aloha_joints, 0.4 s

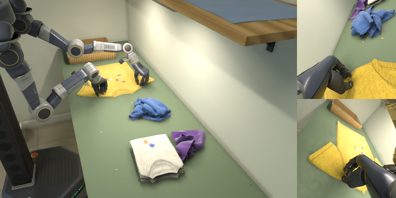R joints -14 15 -11 94 27 -80 -42, 420 30 796, 1 0 -100, 37 93 0, 8, tips 15 36 125, 21 65 125, 4 54 126, -13 49 122, -28 53 109. L joints -5 61 -1 21 30 -57 -53, 697 63 796, 0 0 -100, -67 74 0, 12, tips 15 -22 125, 21 -47 125, 4 -51 126, -13 -50 122, -28 -53 109. Torso joints 567. Base. Camera 353 -1200 1563, 25 79 -56, 96 -29 1
[-0.094, 1.069, -0.015, 0.364, 0.517, -0.987, -0.919, 0.13, 0.015, -0.022, 0.125, 0.021, -0.047, 0.125, 0.004, -0.051, 0.126, -0.013, -0.050, 0.122, -0.028, -0.053, 0.109, -0.239, 0.253, -0.188, 1.635, 0.478, -1.391, -0.729, 0.08, 0.015, 0.036, 0.125, 0.021, 0.065, 0.125, 0.004, 0.054, 0.126, -0.013, 0.049, 0.122, -0.028, 0.053, 0.109, 0.567, 0.000, 0.000, 0.000]

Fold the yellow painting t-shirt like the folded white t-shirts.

[-0.095, 1.069, -0.013, 0.356, 0.520, -0.980, -0.926, 0.00, 0.016, -0.040, 0.122, 0.021, -0.041, 0.122, 0.004, -0.047, 0.124, -0.012, -0.047, 0.122, -0.027, -0.049, 0.109, -0.239, 0.253, -0.187, 1.630, 0.476, -1.392, -0.729, 0.00, 0.015, 0.045, 0.124, 0.021, 0.066, 0.125, 0.004, 0.055, 0.125, -0.012, 0.046, 0.121, -0.028, 0.050, 0.109, 0.567, 0.000, 0.000, 0.000]
